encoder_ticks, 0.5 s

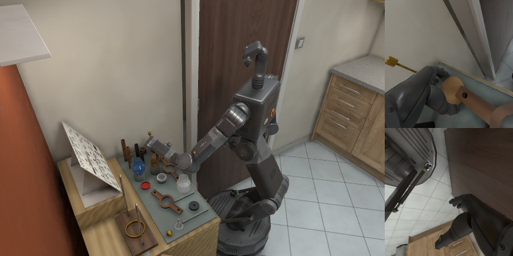R joints -15 8 -30 100 -16 -115 21, 92 -197 717, -81 -41 -42, 54 -26 -80, 96, tips 15 -12 123, 21 106 124, 4 106 125, -13 107 122, -28 104 102. L joints 29 37 -34 73 74 -59 -51, 497 253 804, 1 -1 -100, -55 84 -1, 75, tips 15 -3 125, 23 -94 126, 6 -93 125, -10 -40 59, -21 -40 54. Torso joints 383. Base. Camera -422 1314 2055, 42 -68 -59, -85 -53 0
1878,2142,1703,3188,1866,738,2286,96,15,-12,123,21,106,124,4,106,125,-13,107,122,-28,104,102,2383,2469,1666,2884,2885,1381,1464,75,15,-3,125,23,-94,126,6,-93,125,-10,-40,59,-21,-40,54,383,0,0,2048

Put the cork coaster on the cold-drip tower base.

1879,2142,1703,3187,1866,738,2285,96,15,-12,123,21,106,124,4,106,125,-13,107,122,-28,104,102,2281,2489,1747,2944,2978,1499,1329,61,15,-21,125,23,-86,126,6,-84,125,-10,-41,57,-21,-41,52,383,0,0,2048
